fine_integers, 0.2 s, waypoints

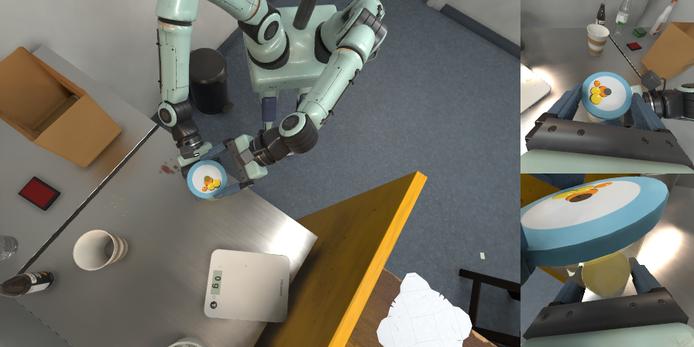R 428 -391 53, 83 25 -50, 29 -96 0, 76. L 423 -374 167, 13 -83 -55, -98 -20 8, 86. Camera 587 -348 750, -25 14 -96, 18 98 9
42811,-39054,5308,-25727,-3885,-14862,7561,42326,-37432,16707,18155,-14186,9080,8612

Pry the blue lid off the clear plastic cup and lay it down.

42851,-39048,5324,-25747,-3911,-14845,7398,42279,-37444,16912,18123,-14735,9706,8054
